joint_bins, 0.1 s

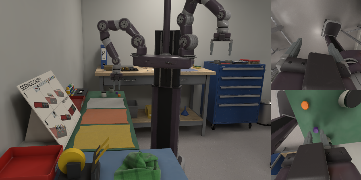R joints 74 39 43 125 0 -27 -102, 106 -354 50, 0 0 -100, 47 -88 0, 29. L joints 56 -16 28 117 0 51 -57, 201 403 355, 0 1 -100, -1 -100 -1, 94. Torso joints 847. Base. Camera 1664 392 431, -91 -34 -22, -35 94 1

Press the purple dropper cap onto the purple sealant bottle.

128 129 129 127 128 127 128 79 128 128 128 128 128 128 128 255 128 128 128 128
